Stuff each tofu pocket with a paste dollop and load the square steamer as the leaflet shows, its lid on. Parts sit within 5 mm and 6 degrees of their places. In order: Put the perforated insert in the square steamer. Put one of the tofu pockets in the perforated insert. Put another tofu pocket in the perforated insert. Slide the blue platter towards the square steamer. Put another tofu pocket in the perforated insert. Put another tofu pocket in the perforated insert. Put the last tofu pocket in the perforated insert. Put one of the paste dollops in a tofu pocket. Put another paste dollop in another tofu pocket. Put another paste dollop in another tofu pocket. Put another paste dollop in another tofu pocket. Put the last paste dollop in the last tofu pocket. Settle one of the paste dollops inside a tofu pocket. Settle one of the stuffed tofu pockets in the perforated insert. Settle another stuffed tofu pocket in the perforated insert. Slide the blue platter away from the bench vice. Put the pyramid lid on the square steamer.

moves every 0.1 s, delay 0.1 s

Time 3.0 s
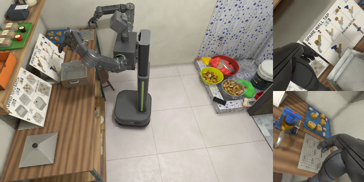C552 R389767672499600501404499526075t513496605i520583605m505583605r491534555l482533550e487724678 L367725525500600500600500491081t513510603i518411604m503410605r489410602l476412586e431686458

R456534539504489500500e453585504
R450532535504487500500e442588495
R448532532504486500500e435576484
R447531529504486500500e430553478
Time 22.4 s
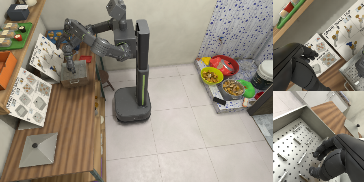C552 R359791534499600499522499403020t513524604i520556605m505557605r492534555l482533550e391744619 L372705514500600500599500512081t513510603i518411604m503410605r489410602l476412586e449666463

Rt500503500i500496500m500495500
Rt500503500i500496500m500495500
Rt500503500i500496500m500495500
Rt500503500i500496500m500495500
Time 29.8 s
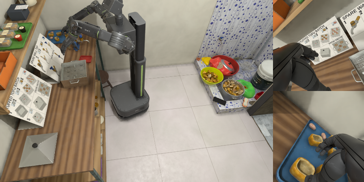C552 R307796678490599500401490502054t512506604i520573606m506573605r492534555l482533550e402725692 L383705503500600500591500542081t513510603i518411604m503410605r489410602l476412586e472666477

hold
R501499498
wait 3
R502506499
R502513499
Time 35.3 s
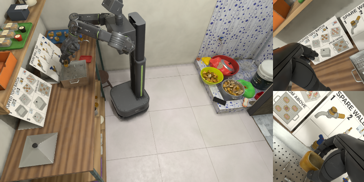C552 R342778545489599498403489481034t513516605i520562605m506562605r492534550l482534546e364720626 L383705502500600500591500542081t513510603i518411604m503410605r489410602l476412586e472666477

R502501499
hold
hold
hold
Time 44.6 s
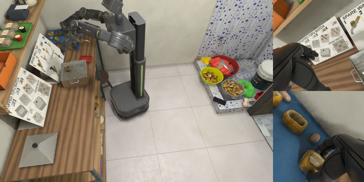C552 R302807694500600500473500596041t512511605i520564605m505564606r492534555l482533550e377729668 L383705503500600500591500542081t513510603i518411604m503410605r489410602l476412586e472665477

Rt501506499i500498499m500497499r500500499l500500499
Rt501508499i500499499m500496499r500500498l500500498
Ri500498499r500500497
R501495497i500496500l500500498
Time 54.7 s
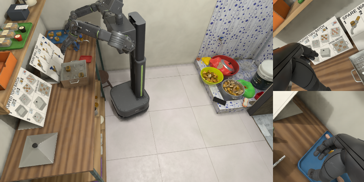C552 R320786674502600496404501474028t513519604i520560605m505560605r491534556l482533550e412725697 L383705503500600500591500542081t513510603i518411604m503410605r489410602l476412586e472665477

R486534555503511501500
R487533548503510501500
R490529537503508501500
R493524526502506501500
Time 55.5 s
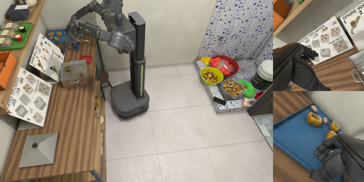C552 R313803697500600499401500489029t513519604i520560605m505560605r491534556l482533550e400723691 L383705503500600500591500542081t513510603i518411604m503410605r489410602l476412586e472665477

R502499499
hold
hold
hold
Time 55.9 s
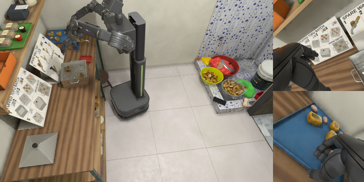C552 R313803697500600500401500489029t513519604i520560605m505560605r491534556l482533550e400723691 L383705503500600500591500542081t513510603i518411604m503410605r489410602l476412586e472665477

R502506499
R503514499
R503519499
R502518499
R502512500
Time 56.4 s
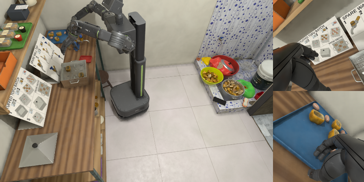C552 R314807697500600500401500489029t513519604i520560605m505560605r491534556l482533550e398723690 L383705503500600500591500542081t513510603i518411604m503410605r489410602l476412586e472665477

hold
hold
Rt500502500i500498500m500497500
Rt500505500i500495500m500495500
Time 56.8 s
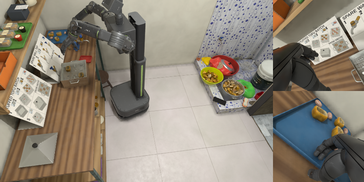C552 R314810697500600500401500489029t513519604i520560605m505560605r491534556l482533550e397724689 L383705503500600500591500542081t513510603i518411604m503410605r489410602l476412586e472665477

hold
Rt500504500i500495500m500495500
Rt500504500i500495500m500495500
Ri500495500m500495500
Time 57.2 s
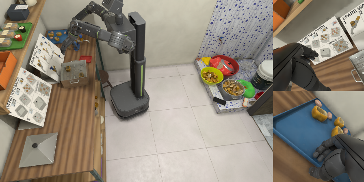C552 R314810697500600500401500489019t513524604i520555605m505555605r491534556l482533550e397724689 L383705503500600500591500542081t513510603i518411604m503410605r489410602l476412586e472665477

Rt500504500i500495500m500495500
Rt500504500i500495500m500495500
Rt500504500i500495500m500495500
Rt500504500i500494500m500495500
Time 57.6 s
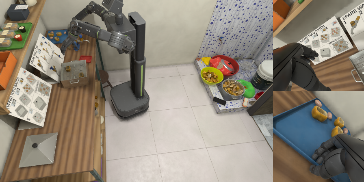C552 R314810697500600500401500489008t513528604i520549606m505548605r491534556l482533550e397724689 L383705503500600500591500542081t513510603i518411604m503410605r489410602l476412586e472665477

Rt500504500i500494500m500497500
Rt500504500i500497500m500500499
Rt500502500m500499499
R503499499t500505498i498495498m500496498r500500499l500500499
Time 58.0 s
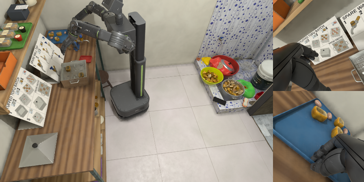C552 R314810697500600500401500489001t513532605i521545606m505545606r491534556l482533550e397724689 L383705503500600500591500542081t513510603i518411604m503410605r489410602l476412586e472665477

R505499499t501511496i498493497m499493498r500500497l500500498
R507499500t502515494i498492497m499493497e506503503
R508499500i498494497l501500498e508503505
R508499500t502516493r500500498l501501498
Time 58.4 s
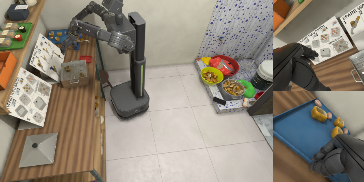C552 R314810697500600500401500489000t513531605i520542605m505543605r491534553l482533549e398724689 L383705503500600500591500542081t513510603i518411604m503410605r489410602l476412586e472665477

R508499500t502515494r500500498
Ri499494497r500500498l500500498
hold
Rr500500498l500500498
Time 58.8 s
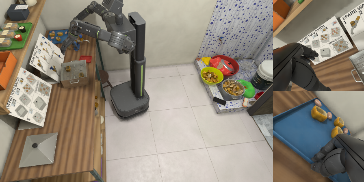C552 R317810697500600500401500489000t512532604i519542605m505543605r492534551l482533547e400725691 L383705503500600500591500542081t513510603i518411604m503410605r489410602l476412586e472665477

hold
hold
R504499500i499495498r500501498l500501498
R507499500
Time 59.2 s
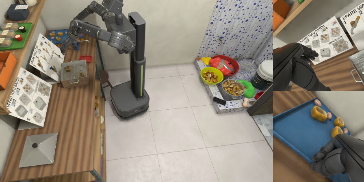C552 R317810697500600500401500489000t512532604i520542605m505543605r492534550l482533545e400725691 L383705503500600500591500542081t513510603i518411604m503410605r489410602l476412586e472665477

R511498501
R515498501
R519498501
R522499501r500501499l500501500
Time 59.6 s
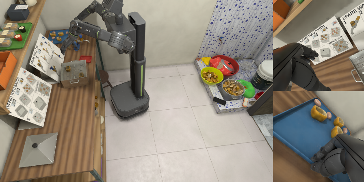C552 R319810698500600500401500489000t513531604i520542605m505543605r492534548l482534543e403724693 L383705503500600500591500542081t513510603i518411604m503410605r489410602l476412586e472665477

R525498501
R529498502
R533499503
R536499503
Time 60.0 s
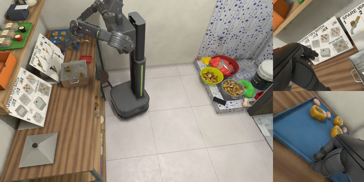C552 R327810698500600500401500489000t513532604i520542605m505543605r492535547l481535543e410723696 L383705503500600500591500542081t513510603i518411604m503410605r489410602l476412586e472665477

R539499503499500500500
R540499503
R541499504
R541499504
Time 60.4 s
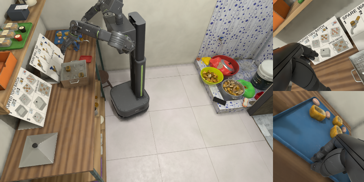C552 R339810700500600500401500489000t513532604i520542605m505543605r492535547l481535543e420721700 L383705503500600500591500542081t513510603i518411604m503410605r489410602l476412586e472665477

R540499503
R539499503
R537499503
R534499503
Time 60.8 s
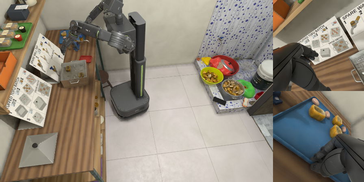C552 R352810701500600500401500489000t513532604i520542605m505543605r492535547l481535543e430717702 L383705503500600500591500542081t513510603i518411604m503410605r489410602l476412586e472665477

R530499502
R526499502
R522499501
R519499501
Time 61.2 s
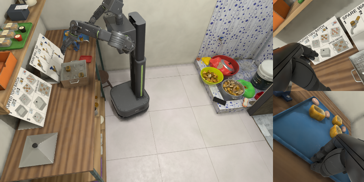C552 R362810702500600500401500489000t513532604i520542605m505543605r492535547l481535543e439716703 L383705503500600500591500542081t513510603i518411604m503410605r489410602l476412586e472665477

R515499500
R511499501t501512496i499496499m500496498r500501500
R507499500t500504499i500499500m500499500r500501500
Rt500499500i500501500m500501500r500499500
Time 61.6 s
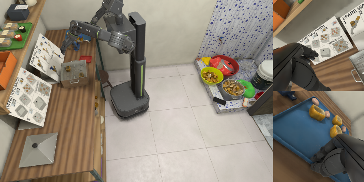C552 R367810702500600500401500489000t512532604i520542605m505543605r492536547l481535543e444716703 L383705503500600500591500542081t513510603i518411604m503410605r489410602l476412586e472665477

Rt500499500i500501500m500501500r500499500
Rt500498500i500502501m500502500
Rt500498500i500503501m500503500
Rt500495500i500508501m500506500r500500501l500499501
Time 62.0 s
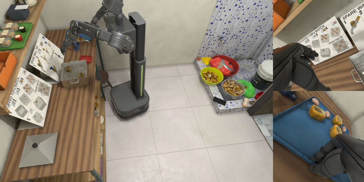C552 R368810703500600500401500489002t512529605i520542606m505545605r492535547l481535543e444716703 L383705503500600500591500542081t513510603i518411604m503410605r489410602l476412586e472665477

Rt500490500i499516499m500511500r500498502
Rt500490500i499520497m500512501r500499505l500499502
Rt500494500i500523496m500509500l501499505
Ri500510498r500500503
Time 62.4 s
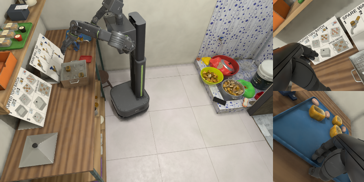C552 R368810703500600500401500489022t512521605i519555606m505555605r492534550l481534544e445716703 L383705503500600500591500542081t513510603i518411604m503410605r489410602l476412586e472665477

Ri501499501r500500502
Ri500493502r500500502
Rl500500501
Rr500500502
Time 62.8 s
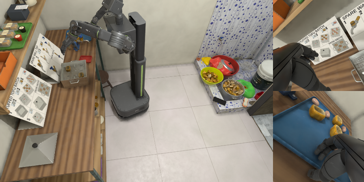C552 R368810703500600499401500489030t512518605i520563605m505560605r492534553l482533549e444716703 L383705503500600500591500542081t513510603i518411604m503410605r489410602l476412586e472665477

hold
hold
Rl500499501
hold
R502499499i501499500
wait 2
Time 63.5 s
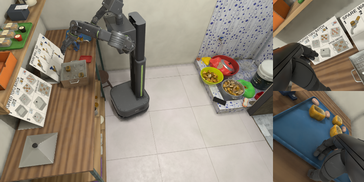C552 R368810703500600499401500489029t512518605i520560605m505560605r492534555l482533550e445716703 L383705503500600500591500542081t513510603i518411604m503410605r489410602l476412586e472665477

hold
R500489499500501500500
R497479501500503500500t500498500i499503500m500503500
R489468505501508500500t500492500i499509500m500508500e482462496
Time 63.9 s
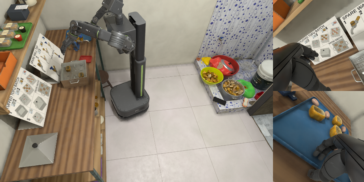C552 R368809702500600499401500490029t512518605i520559605m505560605r492534555l482532550e444715703 L383705503500600500591500542081t513510603i518411604m503410605r489410602l476412586e472665477

R481465508500512500500t500488500i500513500m500513500e466453492
R475472508500515500500i500510500e471468494
R471481508499517500500e484494498
R469488511500519501500
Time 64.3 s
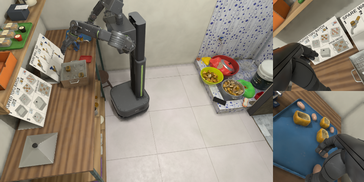C552 R362799705501600500400501503052t512507605i520572606m505572605r492534555l482532550e437702701 L383705503500600500591500542081t513510603i518411604m503410605r489410602l476412586e472665477

R467491515500522501500
R466493515501524501500
R464496512501525501500
R463497508501525501500
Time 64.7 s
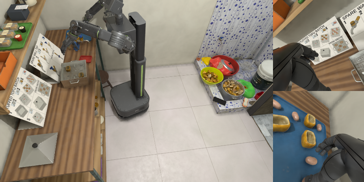C552 R350796709501600499404501527054t512506605i520572606m505573605r492534555l482532550e435708702 L383705503500600500591500542081t513510603i518411604m503410605r489410602l476412586e472665477

R464498504501525501500
R465498500500525500500
R466498497500525500500
R466498494500525500500
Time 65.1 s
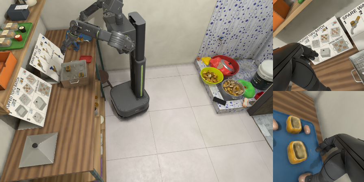C552 R338796711500600499415501553054t512506605i520572606m505573605r492534555l482532550e426715701 L383705503500600500591500542081t513510603i518411604m503410605r489410602l476412586e472665477

R466498492501525501500
R466499489501524500500
R467499488501524500500
R468499486500524500500
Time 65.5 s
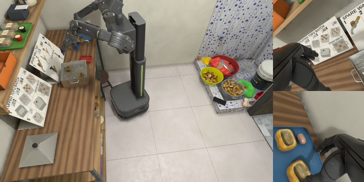C552 R326796709500600500433500575054t512506605i520572606m505573605r492534555l482532550e413719698 L383705503500600500591500542081t513510603i518411604m503410605r489410602l476412586e472665477

R468499484500525500500
R469499483500524500500
R471499483501523500500
R475499485501520500500e462508469
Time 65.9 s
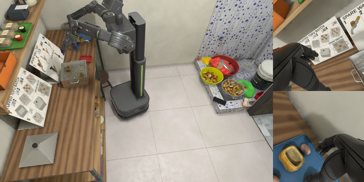C552 R315796704500600499457501590054t512506605i520572606m505573605r492534555l482532550e399724690 L383705503500600500591500542081t513510603i518411604m503410605r489410602l476412586e472665477

R480499487501516500500e467505471
R486498490500511500500
hold
hold
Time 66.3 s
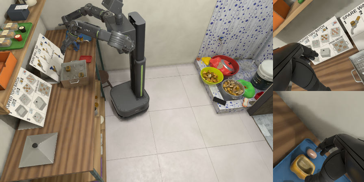C552 R308796700500600500473500596054t512506605i520572606m505573605r492534555l482532550e388726681 L382705503500600500591500542081t513510603i518411604m503410605r489410602l476412586e472665477

hold
hold
hold
R501506500501502501500
R500514501501503501500
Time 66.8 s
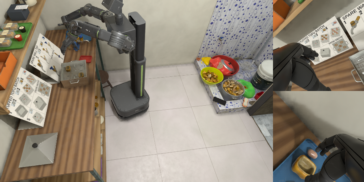C552 R308796700500600500474500597054t512506605i520572606m505573605r492534555l482532550e387726680 L383705503500600500591500542081t513510603i518411604m503410605r489410602l476412586e472665477

R500522502501504501500
R500525501
R501523501500502500500
R502518500
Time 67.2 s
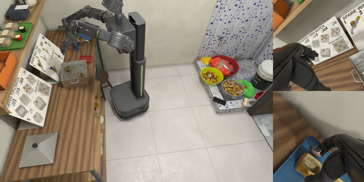C552 R308803701500600500478500598054t512506605i520572606m505573605r492534555l482532550e384729677 L383705503500600500591500542081t513510603i518411604m503410605r489410602l476412586e472665477

R502511500
hold
hold
R501499499t500502500i500498500m500497500
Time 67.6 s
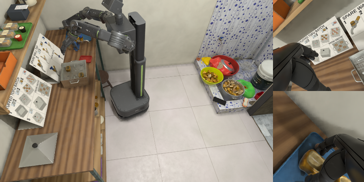C552 R308807701500600500479500598054t512506605i520572606m505573605r492534555l482532550e383732675 L383705503500600500591500542081t513510603i518411604m503410605r489410602l476412586e472665477

Rt500504500i500496500m500495500
Ri500496500
Rt500504500i500495500m500495500
Rt500504500i500495500m500495500
Rt500504500i500495500m500495500
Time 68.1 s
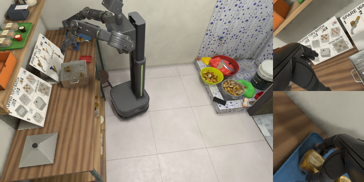C552 R308807701500600500479500598046t512510605i520568606m505568605r492534555l482532550e383732675 L383705503500600500591500542081t513510603i518411604m503410605r489410602l476412586e472665477

Rt500504500i500495500m500495500
Rt500499500i500494500m500495500
Rt501503500i500498500m500499500
Rt501507499r500500498l501500498
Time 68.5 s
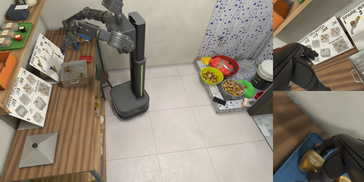C552 R308807701500600500479500598039t512511605i520563606m505563605r492534555l482532550e383732675 L383705503500600500591500542081t513510603i518411604m503410605r489410602l476412586e472665477

R501497499t501509499i500499499m500499499
R501490496501499501500i500497499r500500497l501500498
R499482492501497501500i500496499m500496499l500500498
R496473480502493503500r500500498
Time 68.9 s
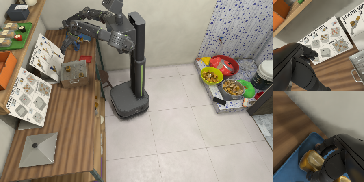C552 R308806700500600500478499598037t513513604i520563605m505563605r492534553l483532548e383731675 L383705503500600500591500542081t513510603i518411604m503410605r489410602l476412586e472665477

R493469467502489504500r500501498
R489468452503484506500
R487470443504481508500t500505500m500498500l500501499
R487474437503479508500
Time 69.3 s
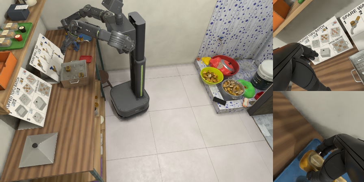C552 R305798692495600503468496595036t513514604i520562605m505562605r492534551l482533547e385727679 L383705503500600500591500542081t513510603i518411604m503410605r489410602l476412586e472665477

R489476435502478508500
R494478433500478506500e497493498
R500478433499478504500e497492498
R506479433498478501500
